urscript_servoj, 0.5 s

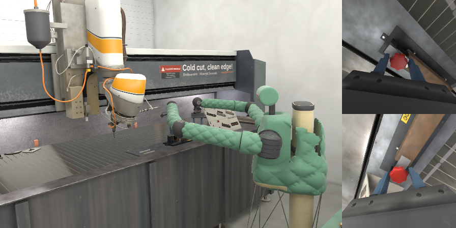R joints 124 74 -112 108 -78 98 110, 669 -524 103, -1 0 -100, 98 22 0, 53. L joints 98 -1 -82 68 94 -100 -112, 817 -258 102, 0 0 -100, -4 -100 0, 52. Torso joints 460. Base. Camera 90 1971 613, 31 -94 -15, -95 -31 -3
servoj([2.1717, 1.2995, -1.9490, 1.8855, -1.3644, 1.7137, 1.9222]) # right
rq_move(133) # right
servoj([1.7053, -0.0151, -1.4311, 1.1932, 1.6425, -1.7402, -1.9602]) # left
rq_move(135) # left
set_torso([0.460])
set_base([0.000, 0.000, 0.0000])

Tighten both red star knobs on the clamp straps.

servoj([2.1384, 1.3032, -1.9084, 1.8894, -1.3772, 1.7246, 0.8133]) # right
servoj([1.7187, -0.0148, -1.4511, 1.1939, 1.6563, -1.7311, -0.8400]) # left
set_base([0.000, 0.000, -0.0002])
